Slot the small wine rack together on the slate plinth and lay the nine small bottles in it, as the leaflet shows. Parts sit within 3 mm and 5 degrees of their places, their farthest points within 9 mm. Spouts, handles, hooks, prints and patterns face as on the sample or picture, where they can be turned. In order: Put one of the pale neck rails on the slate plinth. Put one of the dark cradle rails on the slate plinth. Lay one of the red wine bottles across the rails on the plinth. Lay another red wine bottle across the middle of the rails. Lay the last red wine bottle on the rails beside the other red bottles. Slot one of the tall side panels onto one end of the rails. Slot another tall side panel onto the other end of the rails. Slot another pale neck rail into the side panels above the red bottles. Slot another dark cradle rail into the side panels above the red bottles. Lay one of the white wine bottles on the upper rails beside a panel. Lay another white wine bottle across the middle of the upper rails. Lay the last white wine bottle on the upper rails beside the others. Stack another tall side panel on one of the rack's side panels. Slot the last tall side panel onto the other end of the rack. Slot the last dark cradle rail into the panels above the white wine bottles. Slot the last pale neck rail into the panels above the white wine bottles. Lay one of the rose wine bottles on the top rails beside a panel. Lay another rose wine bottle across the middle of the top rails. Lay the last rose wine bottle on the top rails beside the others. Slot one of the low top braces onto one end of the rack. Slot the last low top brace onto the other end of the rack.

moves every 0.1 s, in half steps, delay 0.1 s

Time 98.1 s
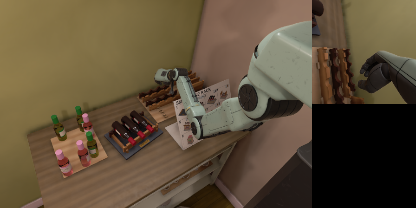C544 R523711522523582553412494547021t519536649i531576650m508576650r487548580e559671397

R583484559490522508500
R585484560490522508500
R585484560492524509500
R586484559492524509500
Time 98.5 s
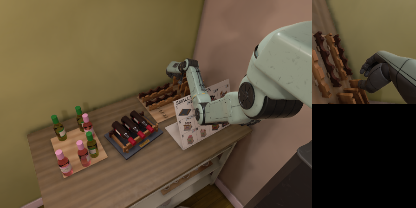C544 R542708535525587542422493562021t519536649i531576650m508576650r487548580e564663410

R584482557490524508500
R582482553490524508500
R572484547493522507500
R559488538495518504500
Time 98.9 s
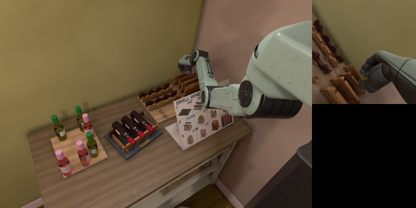C544 R561705547525592530435493576021t519536649i531576650m508576650r487548580e570650424

R542490526496514502500
R528492516499510502500
R513496506
R502498501500500500500
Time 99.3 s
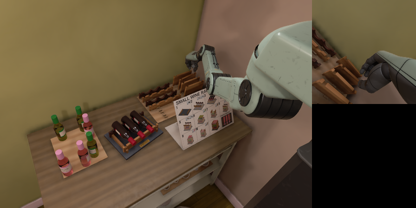C544 R572703553526594523445494583021t519536649i531576650m508576650r487548580e574641432

hold
hold
hold
hold
R500504500
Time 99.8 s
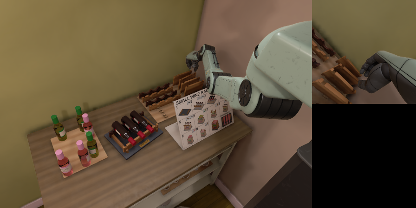C544 R572703554526594523445494583021t519536649i531576650m508576650r487548580e574640432

R500516500e500518500
R500532500e500538500
R500546500e500546500
R499552502e500542500
